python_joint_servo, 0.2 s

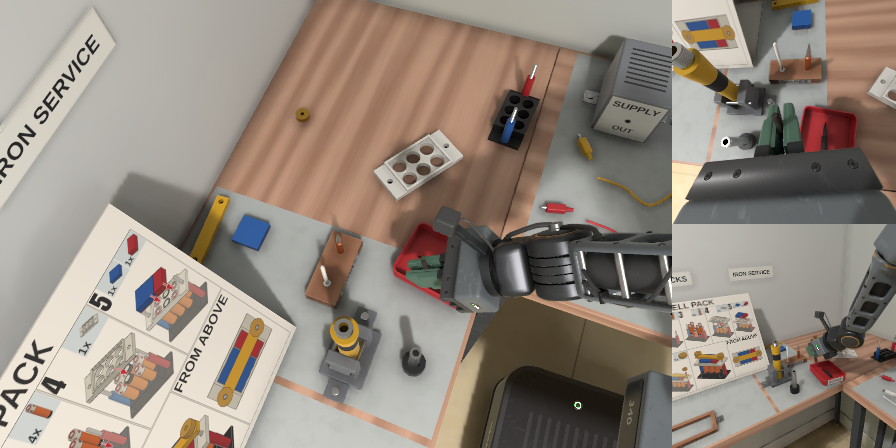R joints 24 13 133 -60 -29 -143, 507 -108 123, 80 11 -59, 14 -99 -1, 4. Torso joints 521. Camera 480 141 828, 21 -36 -91, -94 -34 -8
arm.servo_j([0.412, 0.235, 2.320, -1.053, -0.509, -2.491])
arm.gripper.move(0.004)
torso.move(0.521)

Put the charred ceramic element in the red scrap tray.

arm.servo_j([0.478, 0.286, 2.338, -1.021, -0.474, -2.538])
arm.gripper.move(0.000)
